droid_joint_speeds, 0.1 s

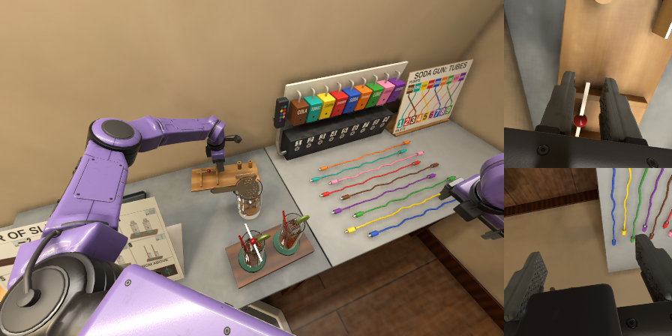R joints 148 67 35 122 -72 -101 -51, 488 -377 1115, 33 -38 -86, 76 65 0, 94. L joints 94 39 52 64 91 70 -62, 596 345 870, 0 0 -100, -87 -49 0, 28. Torso joints 827. Base. Head 20 51. Camera 122 26 1537, 59 21 -78, 34 -94 0

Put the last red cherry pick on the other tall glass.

[0.00, 0.00, 0.00, 0.00, 0.00, 0.00, 0.00, 0.00, -0.08, -0.03, 0.01, -0.06, 0.01, -0.05, 0.00, 0.70, 0.000, 0.000, 0.000, 0.00, 0.00, 0.00]
